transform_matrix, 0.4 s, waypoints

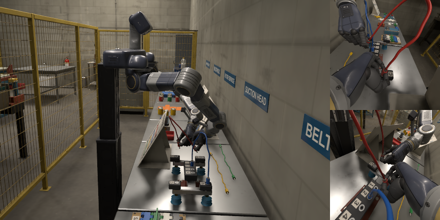R 365 -155 1033, -29 -3 -96, -25 97 4, 4, tips 17 34 106, 18 59 108, 6 46 62, -10 43 55, -22 42 51. L 282 -46 1013, -65 -20 -73, -31 95 2, 4, tips 17 -33 107, 18 -59 108, 7 -46 62, -10 -43 55, -22 -42 50. Base. Camera 253 -1519 1569, -3 97 -23, 100 4 2
right matrix: -0.925 -0.248 -0.288 0.365 -0.249 0.968 -0.035 -0.155 0.288 0.040 -0.957 1.033; gripper: 0.004; thumb: 0.017 0.034 0.106; index: 0.018 0.059 0.108; middle: 0.006 0.046 0.062; ring: -0.010 0.043 0.055; little: -0.022 0.042 0.051
left matrix: -0.691 -0.312 -0.652 0.282 -0.238 0.950 -0.202 -0.046 0.682 0.016 -0.731 1.013; gripper: 0.004; thumb: 0.017 -0.033 0.107; index: 0.018 -0.059 0.108; middle: 0.007 -0.046 0.062; ring: -0.010 -0.043 0.055; little: -0.022 -0.042 0.050
base: 0.000 0.000 0.000

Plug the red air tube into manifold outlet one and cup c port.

right matrix: -0.726 -0.371 -0.579 0.351 -0.310 0.928 -0.205 -0.161 0.613 0.031 -0.789 1.014; gripper: 0.000; thumb: 0.020 0.052 0.096; index: 0.022 0.042 0.097; middle: 0.006 0.045 0.062; ring: -0.010 0.043 0.056; little: -0.022 0.042 0.050
left matrix: -0.609 -0.280 -0.742 0.272 -0.181 0.960 -0.214 -0.065 0.773 0.004 -0.635 1.002; gripper: 0.000; thumb: 0.018 -0.043 0.102; index: 0.020 -0.049 0.102; middle: 0.007 -0.045 0.062; ring: -0.010 -0.044 0.055
